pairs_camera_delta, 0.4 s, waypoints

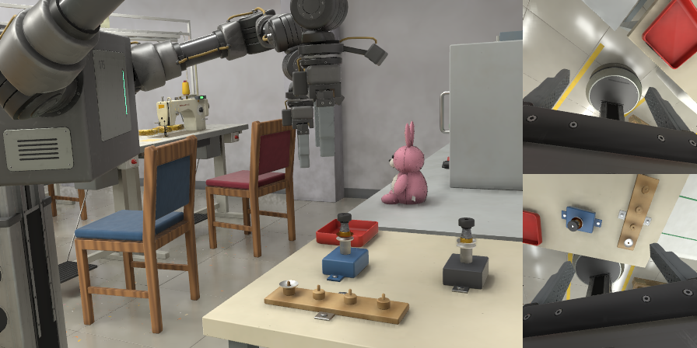R 99 -48 912, 5 98 17, -3 17 -98, 110. L 96 -36 1327, 5 98 17, -3 17 -98, 110. Camera 351, -5 -98 -17

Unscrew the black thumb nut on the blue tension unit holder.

R: position x=+6 y=+2 z=+12 rotation rx=+0.0 ry=-0.5 rz=-0.1 grip=-40 | L: position x=-6 y=-1 z=+9 rotation rx=+0.0 ry=-0.1 rz=+0.0
